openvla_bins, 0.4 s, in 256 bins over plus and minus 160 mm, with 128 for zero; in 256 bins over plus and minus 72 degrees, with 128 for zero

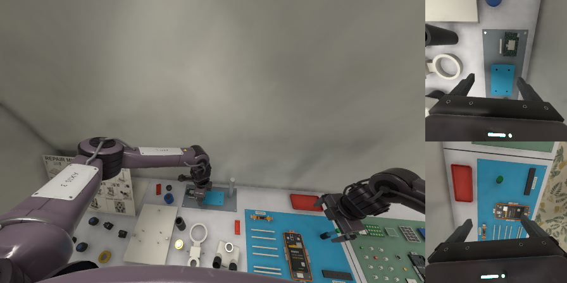R 420 296 572, 0 67 74, 8 74 -67, 110. L -48 260 762, 0 68 74, 17 -73 67, 96. Base. Head 5 48. Camera 835, 0 -67 -74

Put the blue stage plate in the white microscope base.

128 128 128 128 128 128 255 163 140 158 128 124 124 223 128 128 128 128 128
